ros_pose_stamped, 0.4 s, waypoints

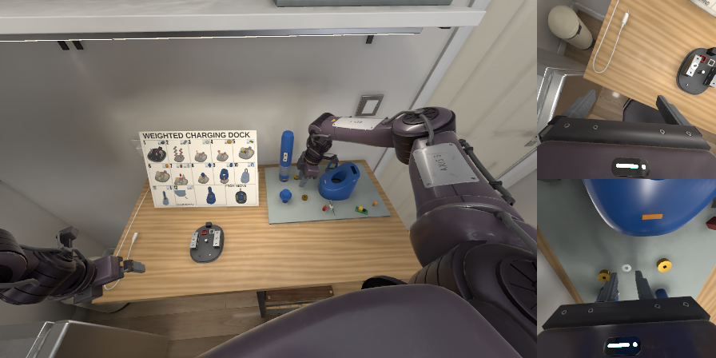R 580 -381 42, 7 19 -98, -94 33 0, 31. L 412 269 135, 24 0 -97, 0 -100 0, 110. Base. Camera 129 -32 674, 61 -27 -75, -40 -92 0
right_pose: {position: {x: 0.5797, y: -0.3808, z: 0.0418}, orientation: {x: -0.576, y: 0.812, z: 0.057, w: 0.082}}
right_gripper: {position: 0.0311}
left_pose: {position: {x: 0.4123, y: 0.2685, z: 0.1354}, orientation: {x: 0.992, y: 0.000, z: 0.123, w: 0.000}}
left_gripper: {position: 0.1100}
base: {forward: 0.0000, left: 0.0000, turn_left: 0.000}

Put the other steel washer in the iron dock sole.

right_pose: {position: {x: 0.5797, y: -0.3797, z: 0.0223}, orientation: {x: -0.576, y: 0.811, z: 0.058, w: 0.082}}
left_pose: {position: {x: 0.4124, y: 0.2684, z: 0.1354}, orientation: {x: 0.992, y: 0.000, z: 0.123, w: 0.001}}
base: {forward: 0.0000, left: -0.0001, turn_left: 0.000}
